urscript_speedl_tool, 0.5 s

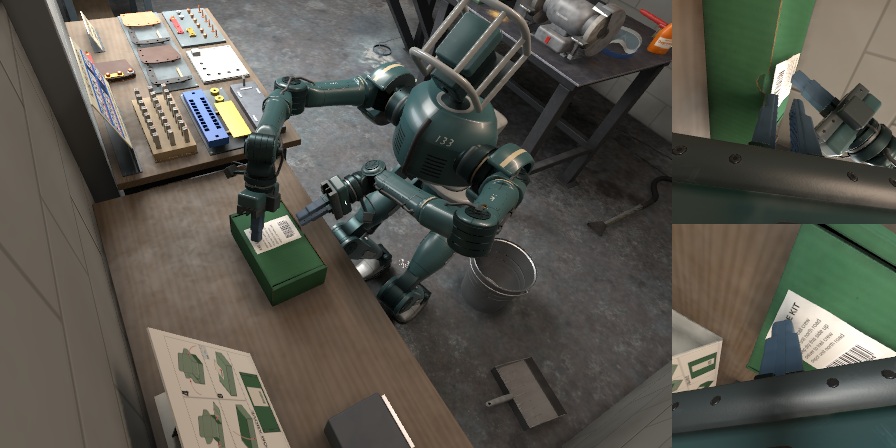R -83 779 592, -2 92 -40, 36 38 85, 0. L 20 770 649, -81 31 -49, -27 -95 -16, 14. Base. Camera 1647, 10 77 64, 99 -13 0

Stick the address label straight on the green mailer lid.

speedl(in_tool([-0.049, 0.057, -0.015, 0.00, 0.00, 0.00]), a=5) # right
rq_move(255) # right
speedl(in_tool([0.158, 0.019, -0.086, 0.00, 0.01, -0.01]), a=5) # left
rq_move(165) # left
set_base([0.000, 0.000, 0.000])
